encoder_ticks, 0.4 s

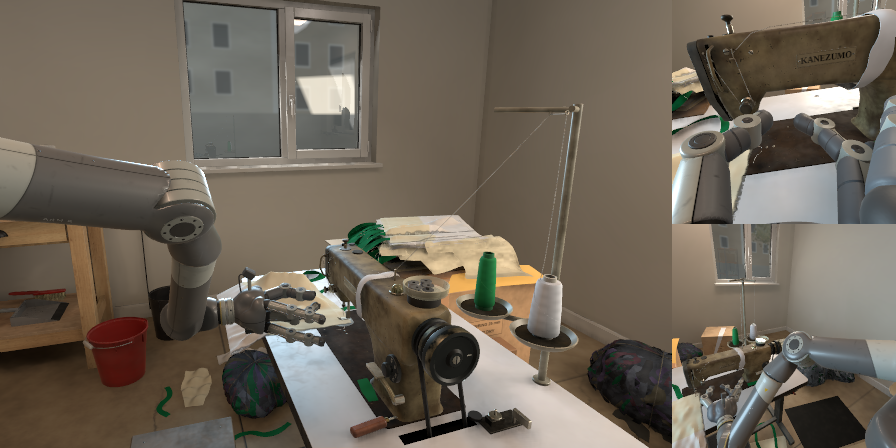R joints -17 98 41 79 53 -123 103, 690 370 880, 100 -7 1, -7 -98 -18, 23, tips 0 -25 175, 30 113 167, 0 21 177, -30 109 169. Torso joints 879. Camera 421 -544 1302, 34 91 -24, 94 -34 1
1857,3169,2509,2942,2647,653,3224,23,0,-25,175,30,113,167,0,21,177,-30,109,169,879

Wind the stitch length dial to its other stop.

2009,3175,2481,3107,2629,491,3362,26,0,-26,175,30,123,159,0,23,178,-30,124,157,879
